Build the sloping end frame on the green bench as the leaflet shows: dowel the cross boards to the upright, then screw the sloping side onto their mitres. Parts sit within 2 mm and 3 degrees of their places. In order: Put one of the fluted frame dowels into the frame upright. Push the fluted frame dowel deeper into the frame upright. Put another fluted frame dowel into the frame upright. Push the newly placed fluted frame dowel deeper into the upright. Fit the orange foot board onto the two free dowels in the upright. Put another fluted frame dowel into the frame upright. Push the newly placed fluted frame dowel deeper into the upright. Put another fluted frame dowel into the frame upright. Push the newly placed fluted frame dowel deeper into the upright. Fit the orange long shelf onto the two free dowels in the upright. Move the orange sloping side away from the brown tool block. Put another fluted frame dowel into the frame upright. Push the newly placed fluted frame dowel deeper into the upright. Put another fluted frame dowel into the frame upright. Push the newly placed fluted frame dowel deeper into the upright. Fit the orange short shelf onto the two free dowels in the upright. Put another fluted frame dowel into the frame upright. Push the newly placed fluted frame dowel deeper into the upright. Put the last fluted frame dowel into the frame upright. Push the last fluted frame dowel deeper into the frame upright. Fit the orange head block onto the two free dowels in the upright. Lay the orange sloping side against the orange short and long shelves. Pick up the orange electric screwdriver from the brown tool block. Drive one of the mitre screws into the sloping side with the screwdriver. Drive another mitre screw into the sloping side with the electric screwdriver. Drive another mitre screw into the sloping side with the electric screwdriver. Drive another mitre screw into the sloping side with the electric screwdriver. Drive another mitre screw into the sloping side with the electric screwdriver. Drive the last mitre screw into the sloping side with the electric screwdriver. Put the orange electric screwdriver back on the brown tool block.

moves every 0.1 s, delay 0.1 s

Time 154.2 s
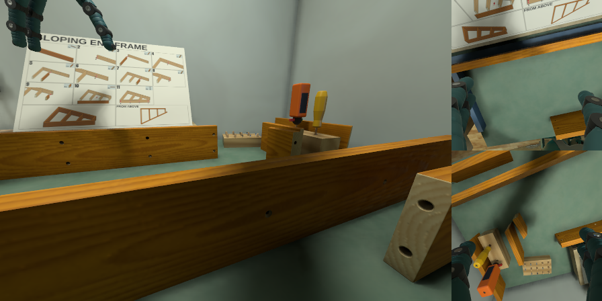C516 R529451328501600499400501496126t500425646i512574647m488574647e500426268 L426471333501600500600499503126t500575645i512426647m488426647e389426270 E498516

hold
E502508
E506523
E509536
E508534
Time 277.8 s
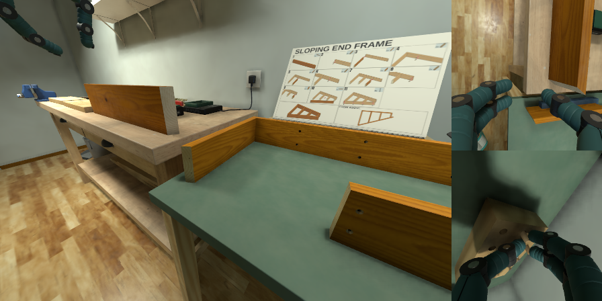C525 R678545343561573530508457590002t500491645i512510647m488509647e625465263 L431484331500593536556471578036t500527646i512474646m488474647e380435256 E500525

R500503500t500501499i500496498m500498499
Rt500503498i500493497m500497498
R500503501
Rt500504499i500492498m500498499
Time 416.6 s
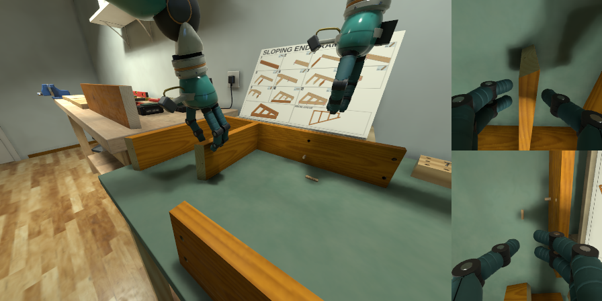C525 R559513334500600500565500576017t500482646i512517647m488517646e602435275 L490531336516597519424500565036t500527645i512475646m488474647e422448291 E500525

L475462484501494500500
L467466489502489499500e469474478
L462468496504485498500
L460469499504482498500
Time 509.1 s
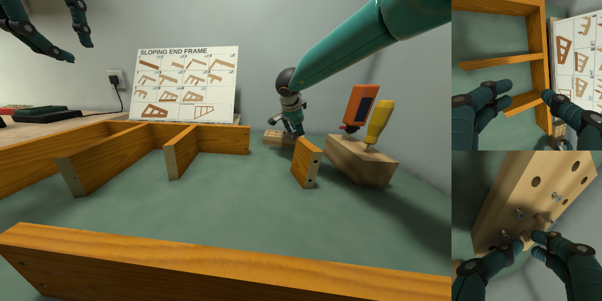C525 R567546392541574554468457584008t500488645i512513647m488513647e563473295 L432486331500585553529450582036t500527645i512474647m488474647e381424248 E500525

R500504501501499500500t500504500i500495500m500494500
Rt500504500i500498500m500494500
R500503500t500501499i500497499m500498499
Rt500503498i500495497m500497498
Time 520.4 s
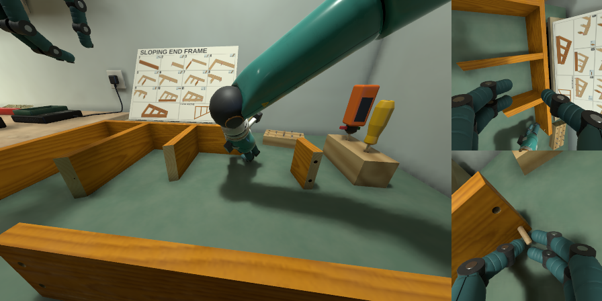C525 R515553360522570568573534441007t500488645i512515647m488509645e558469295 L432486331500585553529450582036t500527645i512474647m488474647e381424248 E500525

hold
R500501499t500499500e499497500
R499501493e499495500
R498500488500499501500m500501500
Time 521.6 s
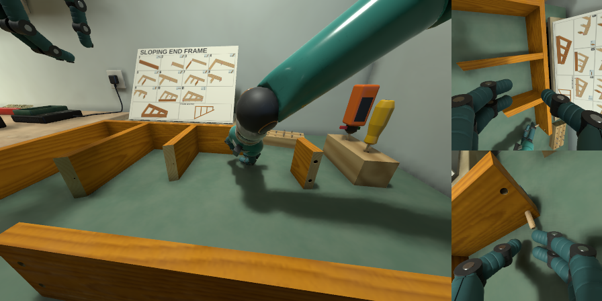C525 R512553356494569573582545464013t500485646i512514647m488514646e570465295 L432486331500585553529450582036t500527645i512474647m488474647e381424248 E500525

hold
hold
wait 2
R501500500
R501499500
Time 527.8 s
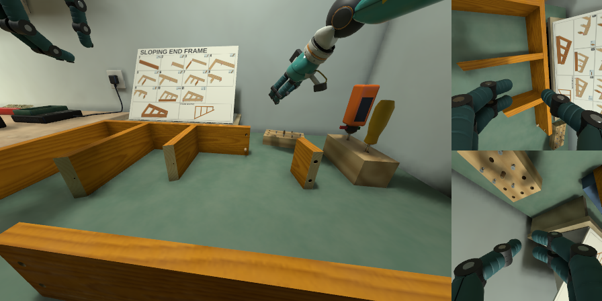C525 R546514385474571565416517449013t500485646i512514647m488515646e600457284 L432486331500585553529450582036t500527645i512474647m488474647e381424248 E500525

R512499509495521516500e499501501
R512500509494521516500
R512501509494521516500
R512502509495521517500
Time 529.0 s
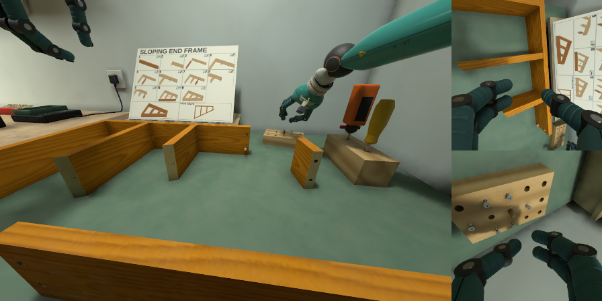C525 R561534395484573566415455529013t500485646i512514647m488515646e594472288 L432485331500585553529450582036t500527645i512474647m488474647e381424248 E500525

hold
hold
hold
R500504500
R500509501
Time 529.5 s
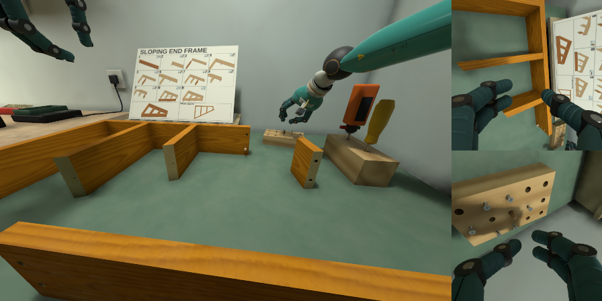C525 R561535395484573567416455529013t500485646i512514647m488515646e593472288 L432486331500585553529450582036t500527645i512474647m488474647e381424248 E500525

R499514501499500500500t500504498i500497499m500498499
R498515501t500501500i500499500m500499500
R499514501t500503499i500498499m500498499
R500512501500499499500t500504499i500497499m500497499
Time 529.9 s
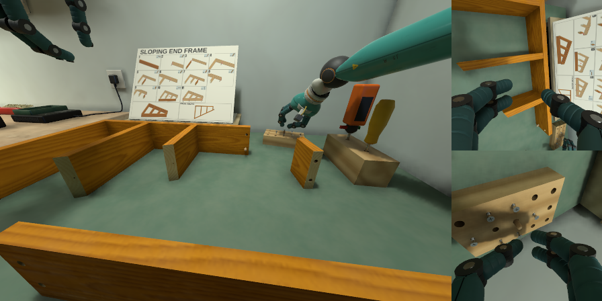C525 R561541396485573566416455530010t500486645i512513646m488514646e591476288 L432486331500585553529450582036t500527645i512474647m488474647e381424248 E500525

R500510500
R500509500500500500500
R500507500t500496501i500502501m500501501
R500505500
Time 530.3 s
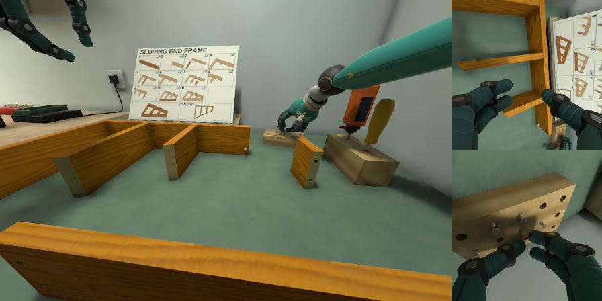C525 R561545396485574566415456529004t500490644i512511645m488511645e590479289 L432486331500585553529450582036t500527645i512474647m488474647e381424248 E500525

hold
Rt500498501m500501501
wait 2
R500502500t500502501i500496500m500495500
R499503500t500503501
R499504500t500503501i500495500m500495500
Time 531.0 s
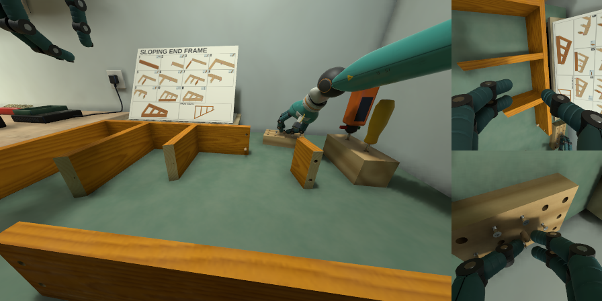C525 R561546396485573566415456529007t500488644i512512646m488512647e589479289 L432486331500585553529450582036t500527645i512474647m488474647e381424248 E500525

Rt500503501i500495500m500495500
R499503500t500499500i500498499m500499499
Rt500502499i500495498m500497499
Ri500495497m500498498
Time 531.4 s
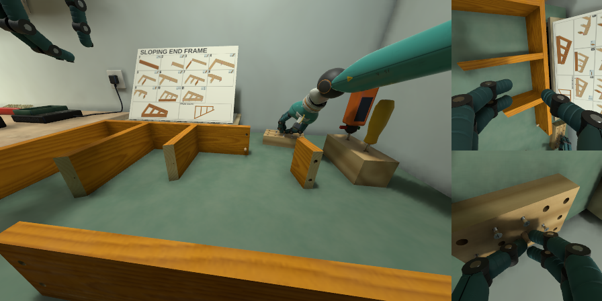C525 R561546396485573566415456529000t500492645i512510648m488507647e589480289 L432486331500585553529450582036t500527645i512474647m488474647e381424248 E500525

Rt500503499i500494498m500497499
hold
hold
hold
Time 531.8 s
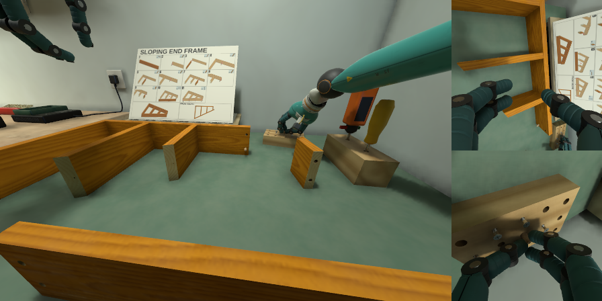C525 R561546396485573566415456529000t500493644i512510647m488505645e589480289 L432486331500585553529450582036t500527645i512474647m488474647e381424248 E500525

R500500500
R500498500
R500495500
R500491500t500501500i500495498m500501500
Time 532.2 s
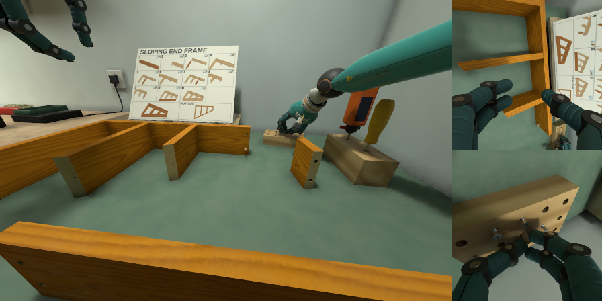C525 R561546396484574566415456529000t500493644i512510647m488504645e589479289 L432486331500585553529450582036t500527645i512474647m488474647e381424248 E500525

R500489500
R500488500i500496498
R500488500
R500489500i500497499
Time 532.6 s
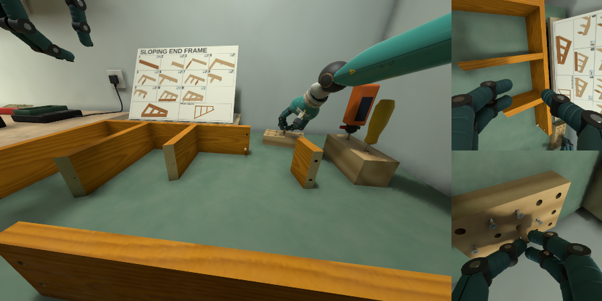C525 R561542396485573566415456529000t500492645i512509647m488505645e591477289 L432485331500585553529450581036t500527645i512474647m488474647e381424248 E500525

R500492500
R499494500
hold
hold
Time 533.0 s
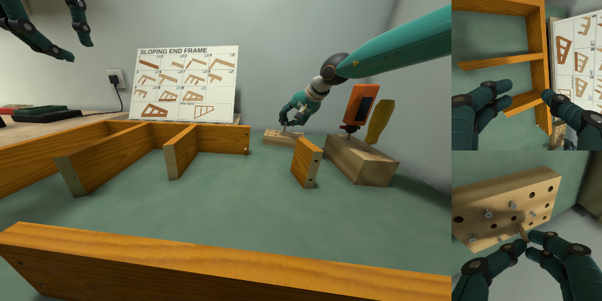C525 R561538396485573566415456529000t500492645i512510647m488505645e592475288 L432485331500585553529450582036t500527645i512474647m488474647e381424248 E500525

hold
R500489500 L503504503499497498500t500492500i500508500m500509500
R500478499500500499500e502484500 L506508506498493496500t500497499i500503499m500503499
R498476497499496496500e503481499 L510512509498488494500t500485495i500511497m500512496
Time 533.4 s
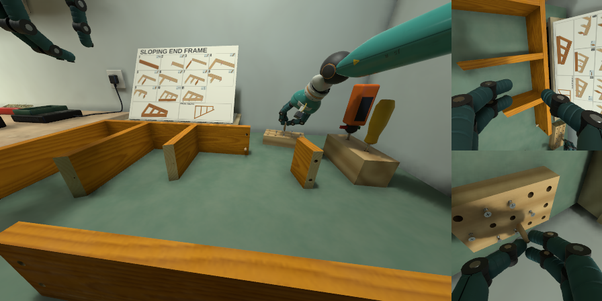C525 R560536396485574566415456529000t500492645i512510647m488505645e592474288 L433486331500585552527450582034t500526645i512475647m488475647e382424248 E500525

R494482492498491492500 L512515511497485492500t500496500i500505500m500506500
R491491489498488489500 L513519512496484491500i500503501m500503501
R490491489499486488500 L514516513497484491500t500501503i500501502m500501502
R490496487498485487500 L514517512497484491500t500500501i500501500m500501500
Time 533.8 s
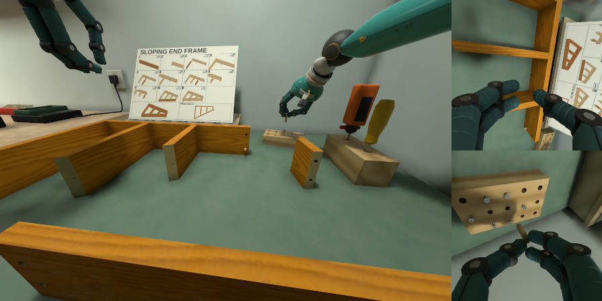C525 R558528393485576563408465520000t500492645i512510647m488505645e593467288 L437492336499588548504452588017t500517644i512483646m488484646e387423256 E500525

R490496487499485487500 L513518513497484491500t500485494i500512496m500512496
R490496488499485487500 L513517513497484491500t500498500i500503500m500502500
R490496488498486487500 L513518512497483491500t500492497i500506498m500506498e517503518
R490496487498486488500 L513517511497483491500t500506503i500496502m500496502e516503516
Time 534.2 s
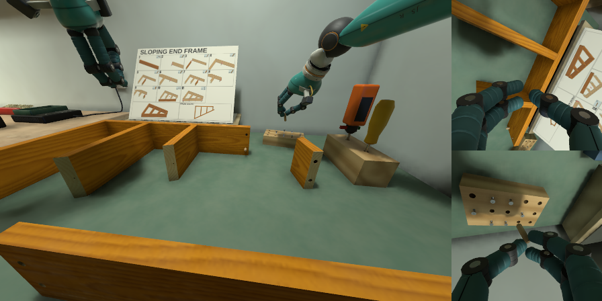C525 R554526387487580559401484499000t500492645i512510647m488505645e594463287 L443500341500590543476458588003t500510643i512489645m488490645e394424265 E500525

R489496487498485488500 L513516510497484491500e514505515
R490496487498485487500 L512516507496484491500
R489495488498486487500 L511513505497484491500
R490496487498486487500 L510513502497484491500m500499500
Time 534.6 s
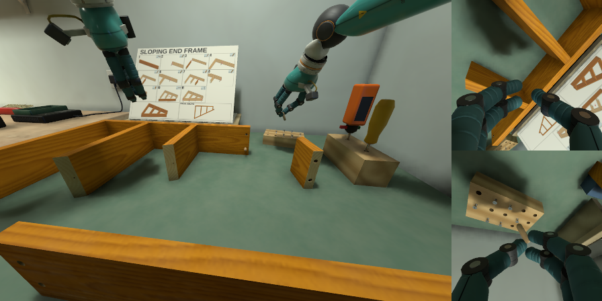C525 R550524382490583554403502477000t500492645i512510647m488505645e593459288 L449507345502592538450468580012t500515645i512486646m488487646e401426272 E500525

R489497487498485487500 L510512499497484491500
R489495487499485488500 L511512496496484491500
R489496487499486488500 L510511495496484491500
R491496488498486487500 L509510494497484491500
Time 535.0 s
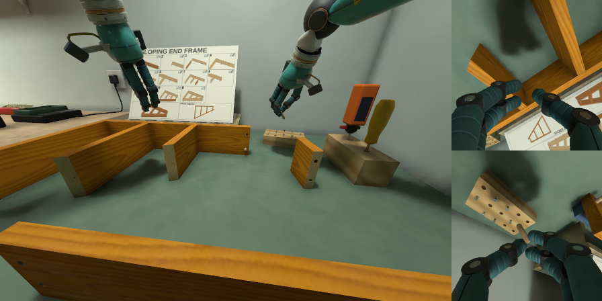C525 R545523376494586550412520457000t500492645i512510647m488505645e592455288 L454513345505594534428480567013t500516645i512486646m488486646e403429275 E500525

R490496488498485487500 L509510493497484491500
R489496487498485487500 L509511492497484491500e502500501
R489496487499486487500 L509510492496483491500
R489497488499486487500 L510510493496483491500
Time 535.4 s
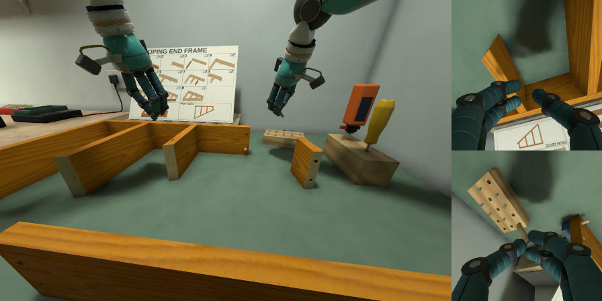C525 R541521371500588548429534438000t500492645i512510647m488505645e589452288 L458517342510595531412494548013t500516645i512485646m488486646e404430276 E500525

R490500489498486487500 L509512493496484491500
R490498490498486487500 L510511492497485491500
R490498490498486487500 L510512492498486492500
R489499490498486487500 L507515494498491495500
